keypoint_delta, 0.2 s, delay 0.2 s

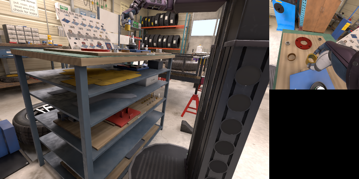R -50 -129 827, 10 94 -33, -95 -1 -30, 17, tips 13 19 104, 13 60 105, 5 37 53, -8 35 48, -18 35 43. Base. Camera 891, 2 30 95, 100 -5 0

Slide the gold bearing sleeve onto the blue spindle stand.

R525475594487499495516500504t501514497i501487497m500500500r500500500l500500500 B500500500
